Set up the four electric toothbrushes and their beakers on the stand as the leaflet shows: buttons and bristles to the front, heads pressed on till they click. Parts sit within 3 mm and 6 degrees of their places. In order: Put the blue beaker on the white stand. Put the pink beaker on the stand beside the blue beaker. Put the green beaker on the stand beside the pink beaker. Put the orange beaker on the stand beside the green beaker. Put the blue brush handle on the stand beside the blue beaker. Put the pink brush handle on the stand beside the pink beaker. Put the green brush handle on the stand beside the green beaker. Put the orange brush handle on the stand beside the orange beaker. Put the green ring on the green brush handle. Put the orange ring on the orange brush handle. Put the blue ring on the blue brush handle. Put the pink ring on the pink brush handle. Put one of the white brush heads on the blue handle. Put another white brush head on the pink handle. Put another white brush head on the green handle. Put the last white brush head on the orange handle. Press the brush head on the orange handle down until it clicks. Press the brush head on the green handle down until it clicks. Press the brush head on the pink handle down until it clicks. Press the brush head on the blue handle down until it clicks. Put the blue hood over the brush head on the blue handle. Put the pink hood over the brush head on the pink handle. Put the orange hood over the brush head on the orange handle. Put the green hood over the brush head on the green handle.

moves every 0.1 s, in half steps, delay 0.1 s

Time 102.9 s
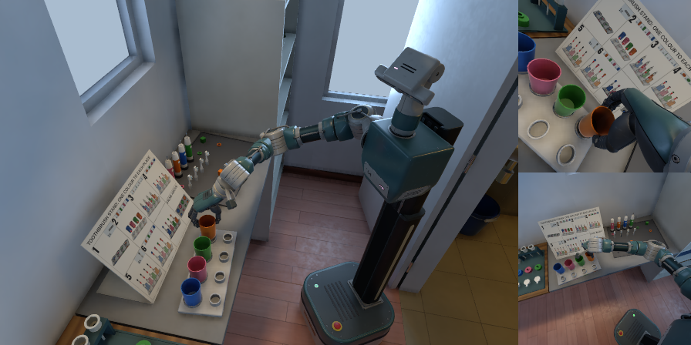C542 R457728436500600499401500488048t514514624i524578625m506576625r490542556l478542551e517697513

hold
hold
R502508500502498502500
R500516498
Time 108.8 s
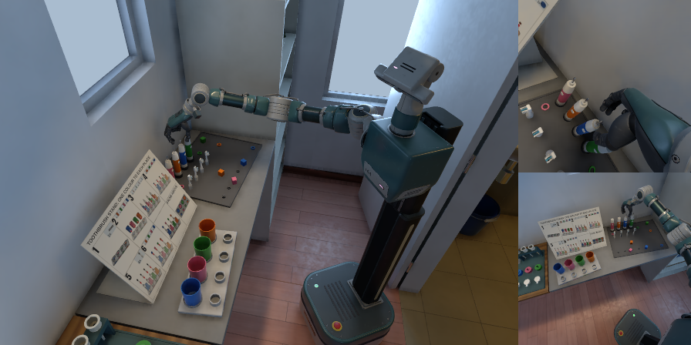C542 R418714534500600500401500483042t515518625i524575625m506575625r490540566l478539560e523679543

R504538497
R504536499t500503500i500497500m500497500
R504530499t500506500i500495500m500495500e499506496
R504524497i500495500m500495500
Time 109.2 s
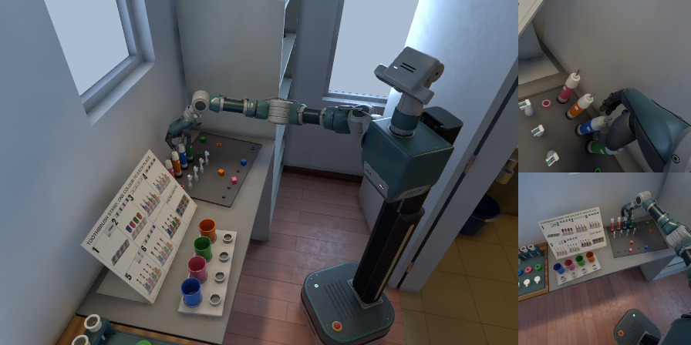C542 R418722534500600500401500483041t515519625i524575625m506575625r490540566l478539560e524682543

R504512499t500505500i500495500m500495500
Rt500505500i500495500m500495500
Rt500505500i500495500m500495500
Rt500506500i500495500m500495500
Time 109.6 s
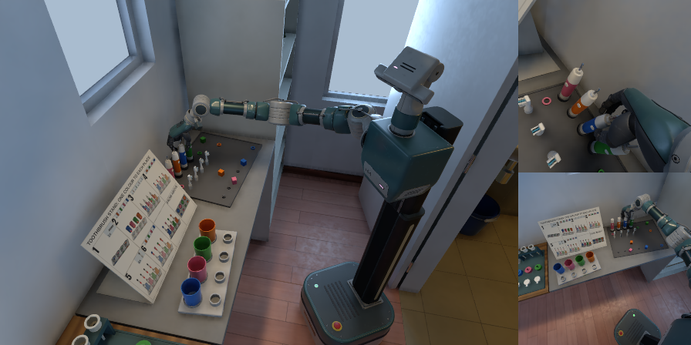C542 R418725534500600500401500483027t515525625i524568625m506568625r490540566l478539560e524683543

Rt500505500i500495500m500495500
R504498497t500500499i500499500m500494500
Rt501510497i499496499m500496498r500500499l501500499
Rt502520493i499492497m499493496r500500497l501500497
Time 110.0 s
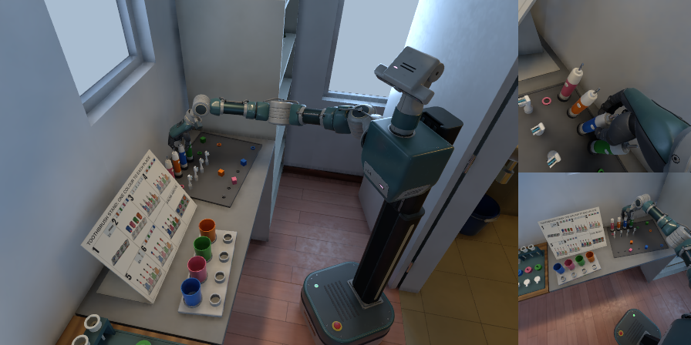C542 R418725534500600500401500483021t515527625i524564626m506563626r490540566l478539560e524683543

Rt502521494
Rt501518495r500500497l501500497
Ri498491497r500500497
Rl500500498
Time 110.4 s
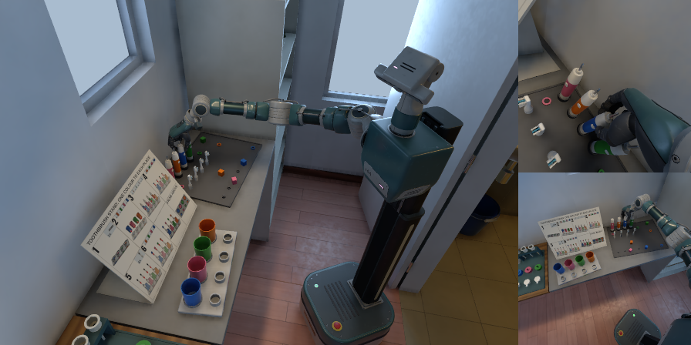C542 R418725534500600500401500483018t515530624i524565625m506563625r490540563l479540557e524683543

Rr500500497l500500498
hold
Rt502518494i499490497m500493497r500501497l500501498
R506496497
Rt502519494m500492497r500501498l500501498
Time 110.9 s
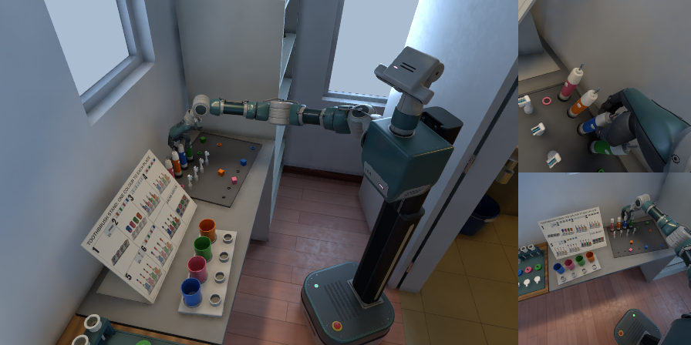C542 R418725534500600500401500483018t515530624i524564625m505563625r490540559l479540554e524683543

Ri498489497r500501498l500501498
hold
Rt502520494r500501499
R504486497t502521493i498488496m500491496r499502499
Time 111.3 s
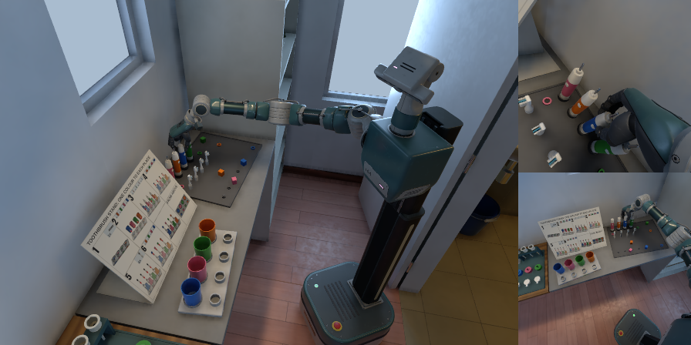C542 R418725534500600500401500483018t515530624i524564625m505563625r490542556l478541551e524683543

R504468497
R504440497
R504416499500498500500t502522492
R506400499t502523492i497487496m500490496
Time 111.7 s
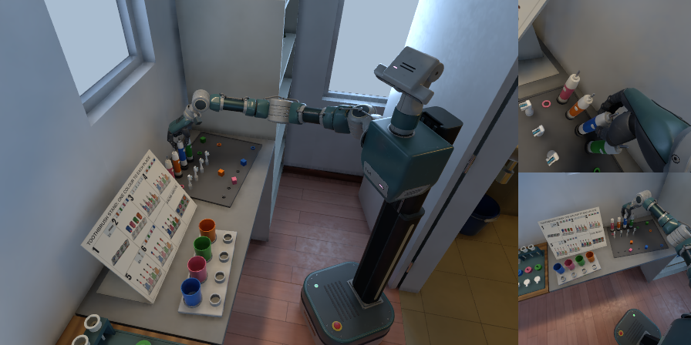C542 R418718533500600500401500483018t515530624i525564625m506563625r490543556l478542551e524681543

R506392497500496500500
R507396489
R511410478500496500500
R520430457
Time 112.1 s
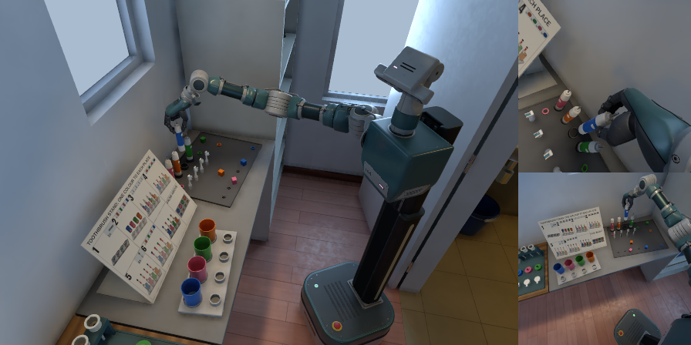C542 R418697533500600500402500481018t515531624i524564625m506563625r490543556l478542551e521673542

R531448433500498500500e503492506
R543464414500498500500e508500513
R552476402500496500500e510512511
R557486396500496500500e505514505
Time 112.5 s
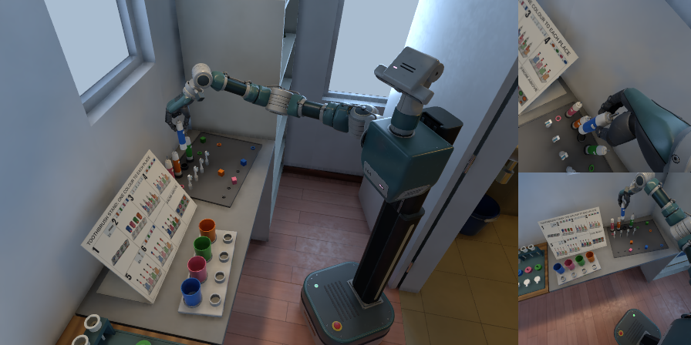C542 R425687519500600500402500479018t515531624i524564625m506563625r490543556l478542551e522670544

R556492394500496500500
R556498394500496500500
R556502392500494500500
R556504394500494498500
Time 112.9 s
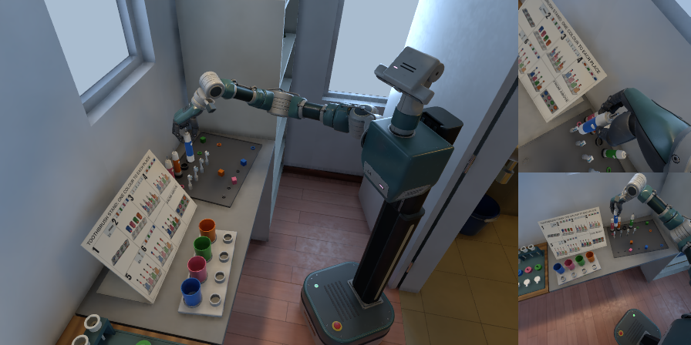C542 R436686497499600500403499476018t515531624i524564625m506563625r490543556l478542551e523673545

R556506394500496498500
R554508394500496500500
R552510392500496500500
R548510393500496500500e478510457
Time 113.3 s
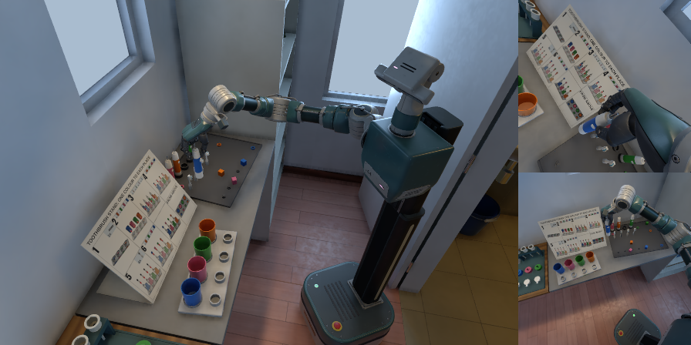C542 R447688476499600500404499473018t515531624i524564625m506563625r490543556l478542551e520677540

R546512391500494500500e475506449
R544512389500494500500e476508445
R540512388
R535512386500496500500
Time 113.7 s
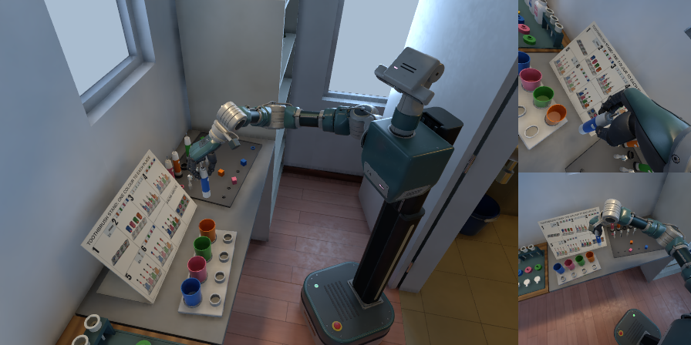C542 R456690454499600500405499470018t515531624i524564625m506563625r490543556l478542551e516678529

R531514387500496500500
R527514387500496500500
R525514386498496500500
R521514384498494500500
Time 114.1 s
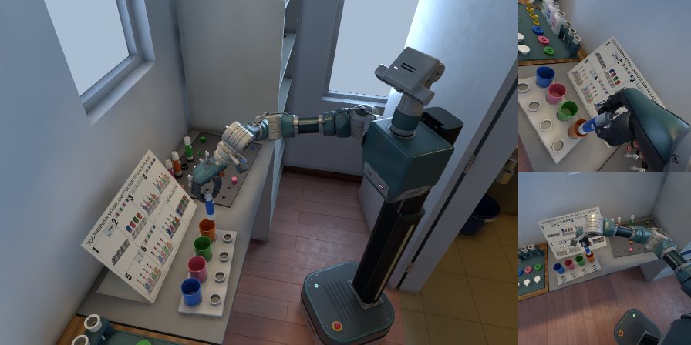C542 R461694431499600500405500467018t515531624i524564625m506563625r490543556l478542551e511680513

R519514383e492494408
R515514383500496502500e496486406
R515514383500496502500
R515518385
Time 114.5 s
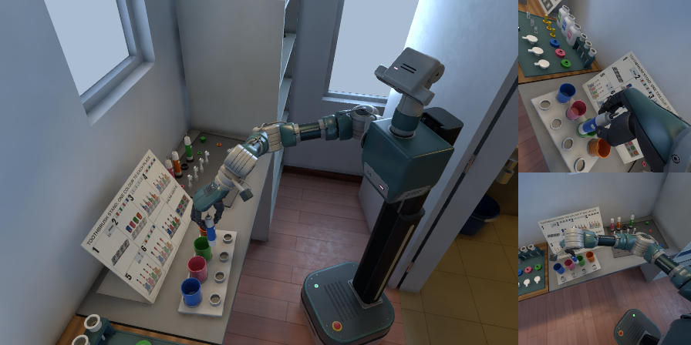C542 R465697407499600500407499464018t515531624i524564625m506563625r490543556l478542551e509679494

R515524387498498500500i498486495
R516532395498496500500
R516542409
R515548431500498502500
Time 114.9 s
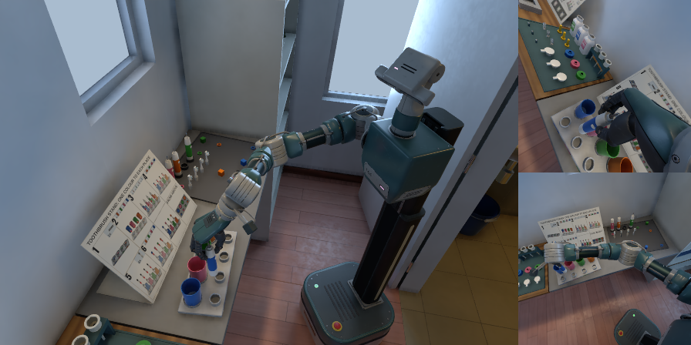C542 R468702384500600500408500462018t514530624i524564625m506563625r490543556l478542551e512678474

R512550454
R508544473498498502500
R506534487
R505524495
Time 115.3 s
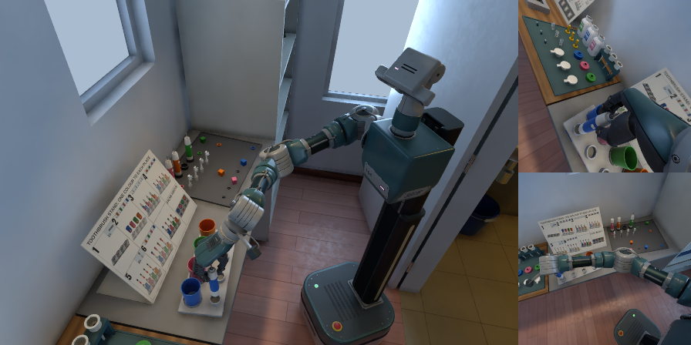C542 R470712375499600500408499461018t514530624i524564625m506563625r490543556l478542551e516681465

R502514500
hold
R502500500
hold
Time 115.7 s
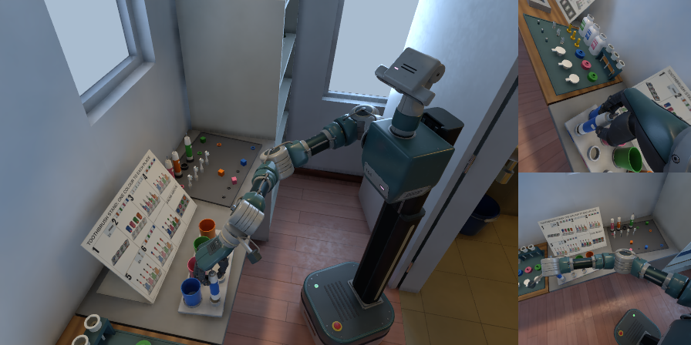C542 R470715375499600499408498461018t514530624i524564625m506563625r490543556l478542551e517683465

hold
hold
hold
R502500502
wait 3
R502506502500500502500
R500516502499500504500
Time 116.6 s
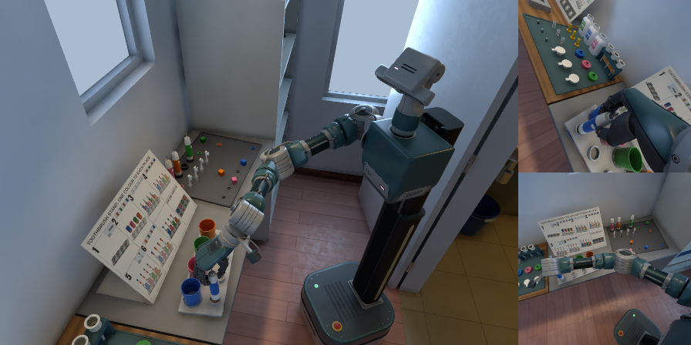C542 R470715375499600499408498461018t514530624i524564625m506563625r490543556l478542551e517683465

R500524502
R502524500e500506502
R504520499
R502518500
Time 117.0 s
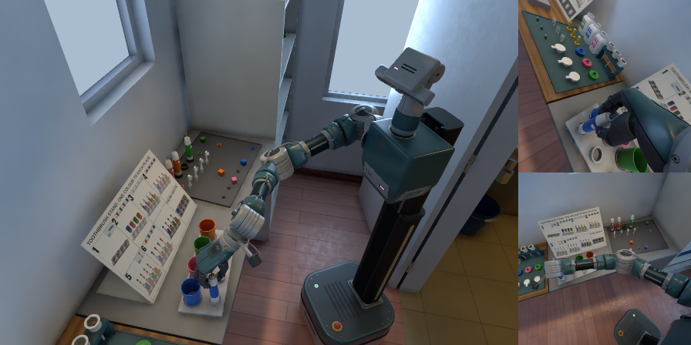C542 R469720376497600499408497461018t514530624i524564625m506563625r490543556l478542551e517686466

R502514500
R502510500
R504504499
hold
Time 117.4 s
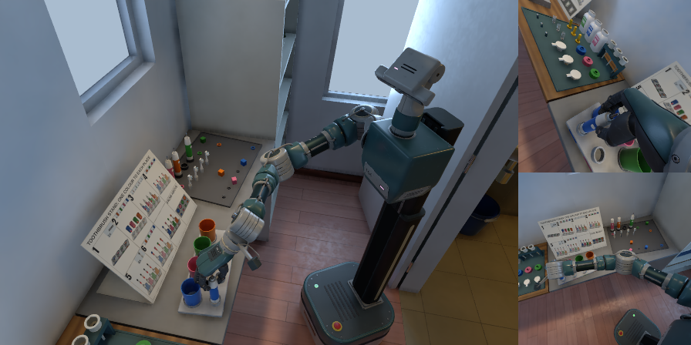C542 R469723376497600499408497461018t514530624i524564625m506563625r490543556l478542551e517687466

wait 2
Rt501512497i499493498m500495498
Rt500501500i500499500m500499500
Rt500499500i500501500m500501500
R502500500t500499500i500502500m500502500
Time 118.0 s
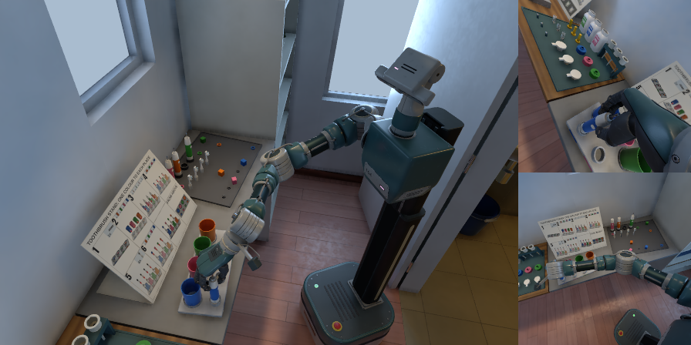C542 R469723376497600499408497461020t514529625i524565625m506563625r490543556l478542551e517687466

Rt500499500i500502500m500502500
Rt500498500i500503500m500503500
Rt501494500i500505500m500506500r500498504l500499503
Rt501495500i499504500
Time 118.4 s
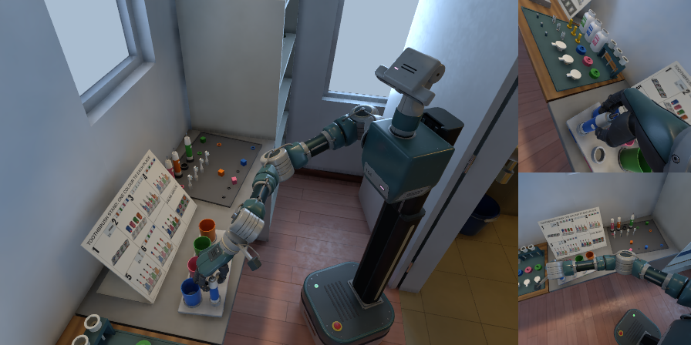C542 R469723376497600499408497461027t514526625i524569625m506568625r490542556l478541552e517687466

Ri499502500m501503500r500498507l501498506
hold
R504488499t500496500i500504500m500504500r500500504l500500503
R504470499m500505500l500500502
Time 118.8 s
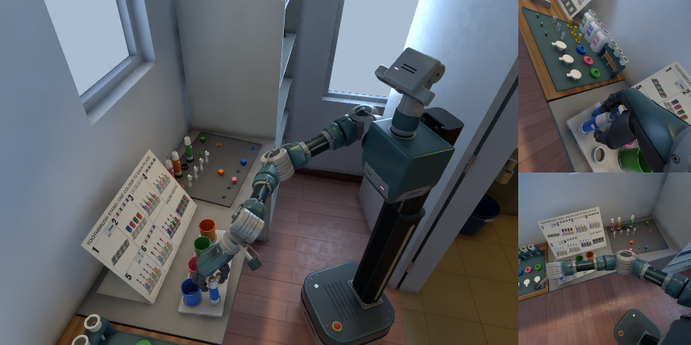C542 R469722376497600499408497461035t515522625i523572626m506571625r490541563l478539558e517687466

R502450502t500496500r500500502
R499440506
R493444525l501500501
R488458548500502500500r500500501
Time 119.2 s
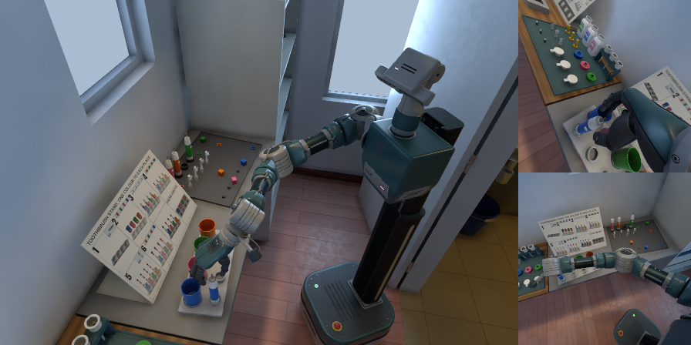C542 R469713376497600499408496461042t515518625i524575626m506575625r490541565l478539559e516683466

R482470575502504500500
R478476596502504500500e478500580
R480478608500504500500e480502591
R481478612500504500500e484500595
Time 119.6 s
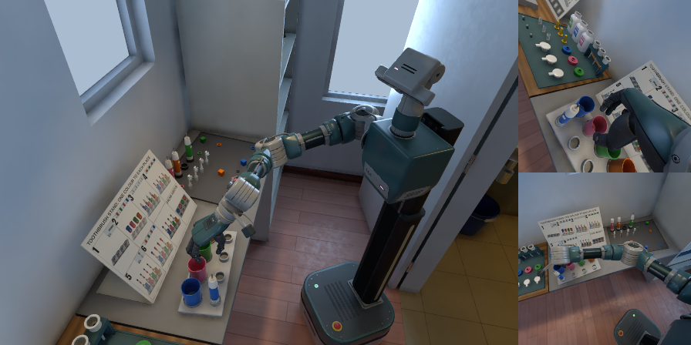C542 R465707392497600499407497463042t515518625i524575626m506575625r490541566l479539560e512682478

R482478609500504498500
R480480610502504498500
R478480608502506498500
R474480608502506500500
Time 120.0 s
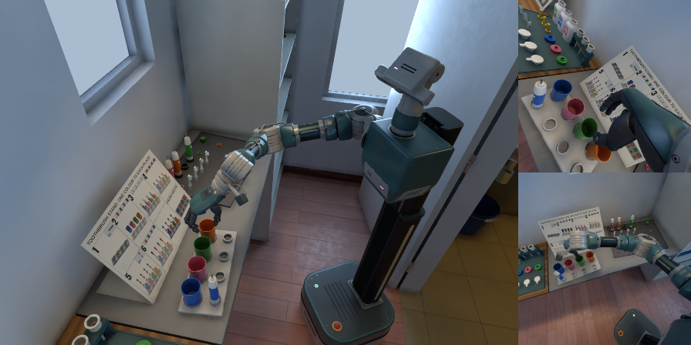C542 R460703415497600499406497466042t515518625i524575626m506575625r490541566l479539560e510683497

R470480607502506500500
R464480606502504498500
R459480602500506498500e511484567
R455480601
